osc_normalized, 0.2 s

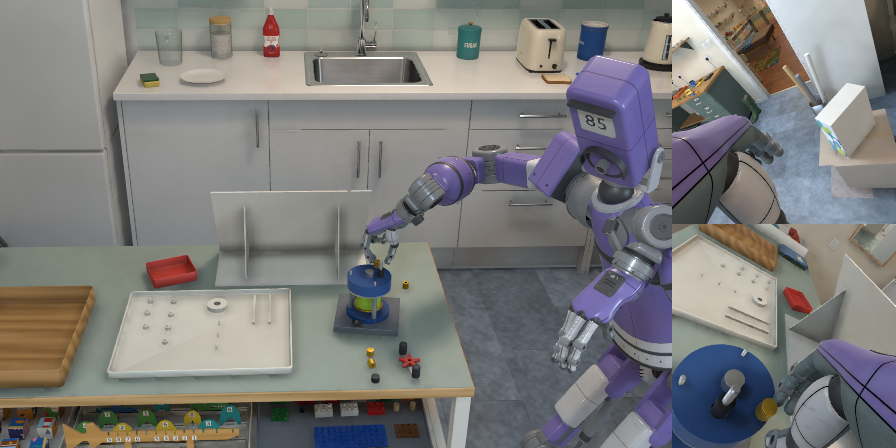R 468 -368 145, 0 0 -100, 85 -52 0, 23, tips 15 28 125, 24 66 125, 6 66 125, -10 40 66. L 361 384 397, 0 0 -100, -94 -34 0, 96, tips 15 12 123, 21 -106 124, 4 -106 125, -13 -107 122. Base. Camera 1018 1305 1169, -22 -86 -47, -97 24 2

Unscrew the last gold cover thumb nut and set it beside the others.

[-0.007, 0.106, -0.001, 0.000, 0.000, 0.000, 0.53, 0.000, 0.000, 0.000, 0.000, 0.000, 0.000, 0.000, 0.000, 0.000, 0.000, 0.000, 0.000, 0.000, 0.000, 0.000, 0.000, 0.000, 0.000, -1.00, 0.000, 0.000, 0.000, 0.000, 0.000, 0.000, 0.000, 0.000, 0.000, 0.000, 0.000, 0.000, 0.000, 0.000, 0.000]
